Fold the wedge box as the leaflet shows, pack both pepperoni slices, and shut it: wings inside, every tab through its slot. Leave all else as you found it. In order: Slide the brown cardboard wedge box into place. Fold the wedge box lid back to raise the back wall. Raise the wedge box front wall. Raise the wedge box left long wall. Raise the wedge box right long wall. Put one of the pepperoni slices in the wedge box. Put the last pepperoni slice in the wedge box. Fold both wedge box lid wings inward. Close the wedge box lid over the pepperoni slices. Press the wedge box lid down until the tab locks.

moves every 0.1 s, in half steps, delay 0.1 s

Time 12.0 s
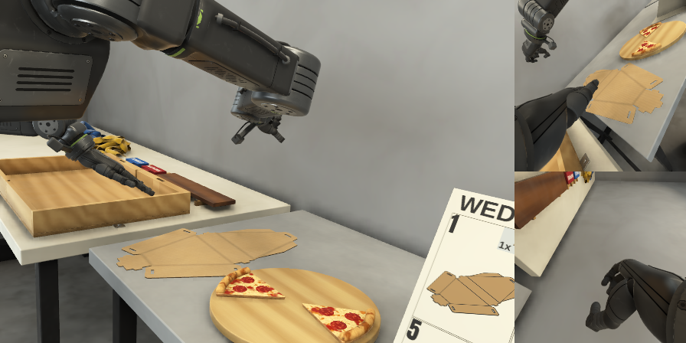C513 R518543540566565538473473593019t513517590i514562591m505537563r492534556l482533550e511504430 L428575484510599491403508478022t546413563i522381583m504376591r485381585l466396571e326526482

R469616428471576602500 L548552444512528509500
R455620421467576600500 L548552444513528510500
R450616420466574596500e473542501 L546550446512528509500i501498497
R453606428469566586500 L543544451510526510500i501499498
R463584440475552568500 L535534460508520507500i501498497
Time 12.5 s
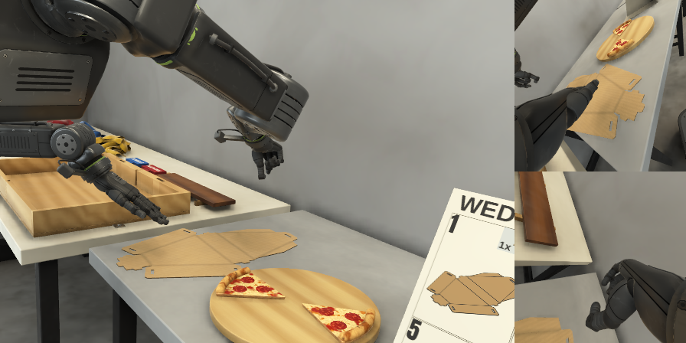C513 R510567526518598499535494594019t513517590i514562591m505537563r492534556l482533550e507513430 L437585474502600497400502497023t546413563i522381583m504374589r486381586l466396571e338538479

R475554459485534545500 L523522474i500498497
Lm500501500
Lm500497496
hold
R499500498498500501500
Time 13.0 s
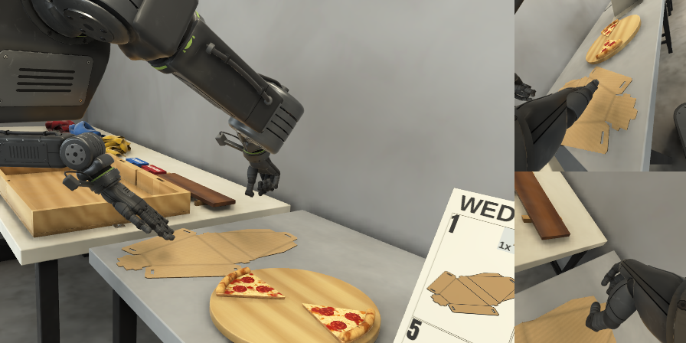C513 R505576519492599490551513585019t513517590i514562591m505537563r492534556l482533550e505517429 L441589471500600500400500504022t546413563i522381584m504375590r486381585l466396571e344543477

L499498498m500497496
hold
Lm500501500
Lm500497497
hold
R499496496
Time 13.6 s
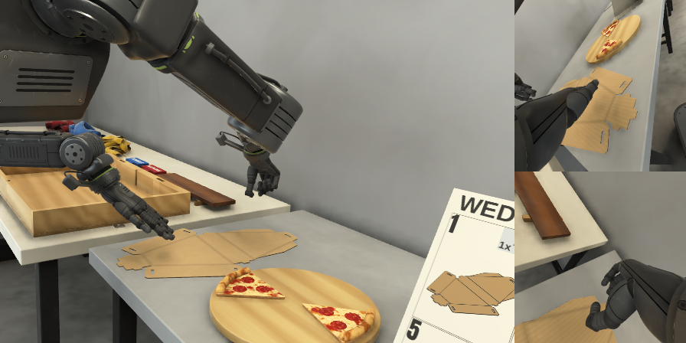C513 R505576519491599489551514585019t513517590i514562591m505537563r492534556l482533550e504517429 L441589471500600500400500504022t546413563i522381584m504375591r486381585l466396571e344543477

L499498496m500500499
Lm500500499
hold
R500498497 Lm500501500
Lm500497496
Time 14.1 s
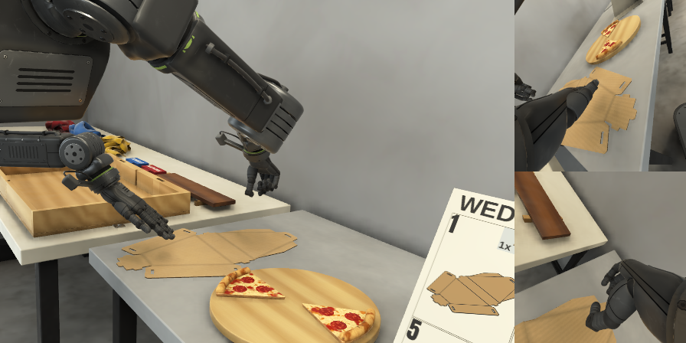C513 R505576519491599489551514585019t513517590i514562591m505537563r492534556l482533550e504517429 L441589470500600500400500504022t546413563i522381583m504376591r486381585l466396571e344543477

Lr500501500
Lr500498497
R500502497 L499510498
R500508497 L497526500
R499514498 L497540500
R499522498 L497546500
R499526498 L497548500m500501500
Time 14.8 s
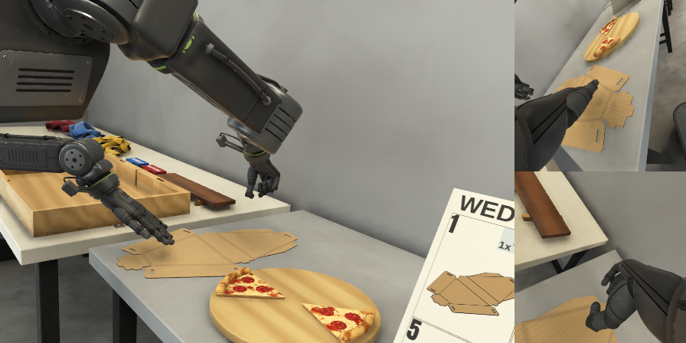C513 R505577519491599489551514585019t513517590i514562591m505537563r492534556l482533550e504518429 L440593470500600500400500504023t546413563i522381583m504374589r486381586l466396571e343543477

R498528497 L497548500m500497496
R500528497 L497544500
R499528498 L496538498
R499528498 L494530487501494502500i500499498
R500528500 L491524469500484503500m500503503r499498497
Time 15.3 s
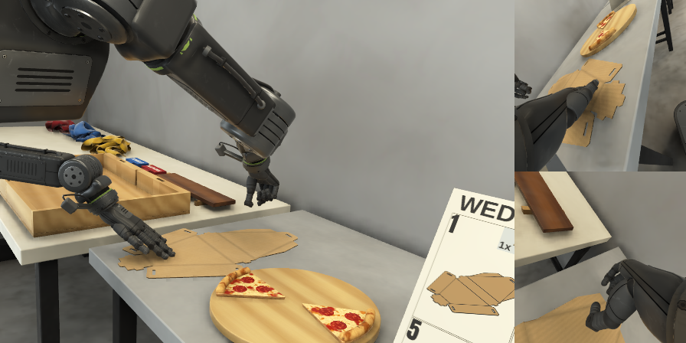C513 R505583519491599489551514585019t513517590i514562591m505537563r492534556l482533550e502519430 L440601471502600500400502504025t546413563i522380583m504370584r486379584l466396571e344544475

R502530499 L486518447499474506500m500501501
R502530499 L481516428499464508500m501504503
R500528497 L477514413499460508500i503500499r501500499
R500526497 L474512406497456510500i503501500m503504504r502501500
R499524498 L473512411499458511500i504500499m504505504r502503502
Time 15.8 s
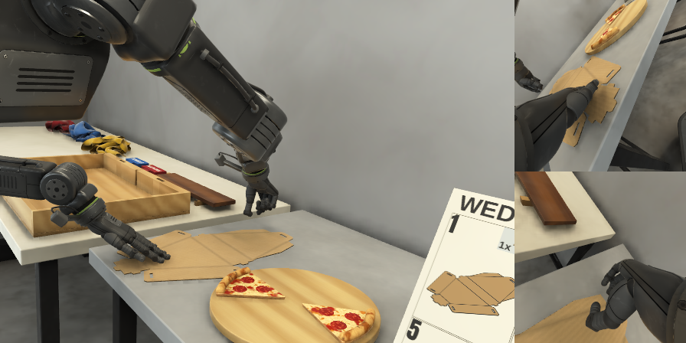C513 R505589520491599489551514585019t513517590i514562591m505537563r492534556l482533550e498521431 L438602461505600500401504485027t546413563i520379581m502368582r484377580l466396571e340547461

R499522498 L476512425499464511500i504501500m503505505r502501500
L482510445499474511500i505501499m503506505r501503501
Li504502500m502505505r500502500
R502504499 Li504502501m501507506r500503503
Li504502500m500507508r500503504
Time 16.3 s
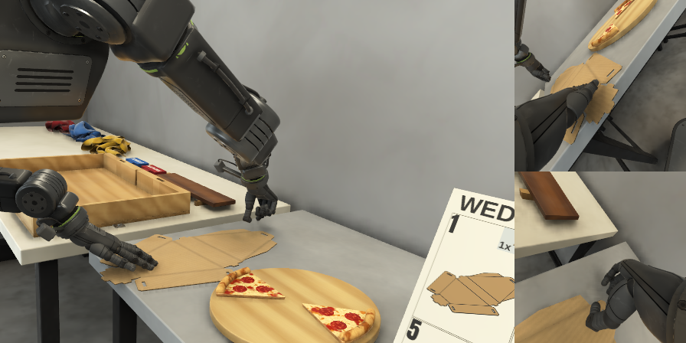C513 R505592520491599489551514585019t513517590i514562591m505537563r492534556l482533550e496522432 L435602449503600501406503465029t546413563i522377578m505367578r486376577l466396571e338548439

R499500498 Li503505503m500508509r499504505
Li503504504m500509511r499504506
Li501504504r499505506
R500498497 Li501503505m500510512r499505506
R505500493500502500500 L496510498i500503505m500510512r499505506
R511504489500506500500 L496514498m500510513r499505507
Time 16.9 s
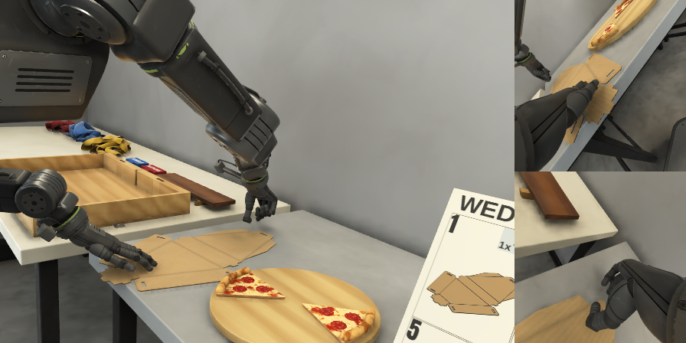C513 R505592520491599489551514585019t513517590i514562591m505537563r492534556l482533550e496522433 L435602449503600501406503465028t546413563i524378578m504367579r485376578l466396571e338548438

R521508481500510500500 L497514500498500507500i500504505m500511513
R530512474500512500500 Li500504505m500511513r500506507
R538516470500514500500 Li499504505m500511513
R539516469500516500500 Lm500512513
R533520474500514500500 L496514498i499503503m500512513r499506507
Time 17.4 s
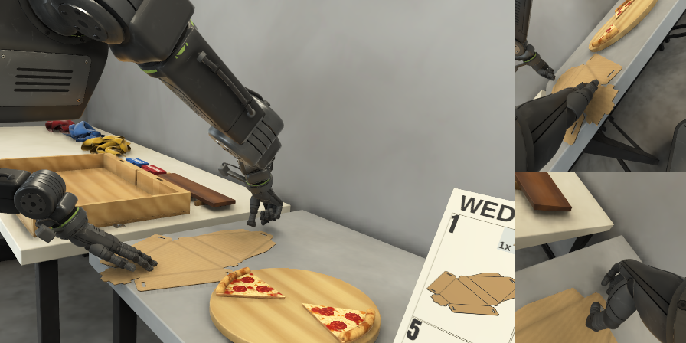C513 R509594516491599490556514582019t513517590i514562591m505537563r492534556l482533550e498523430 L435602449504600502406504465027t546413563i524379580m504368581r485377580l466396571e338547438

R521522481 Li499504504m500513514
R513518487 Li499503504
R505512493 Li499502503m500514515
Ri500500501 Li499503504m500515516
Li499504504m500516516r500505506
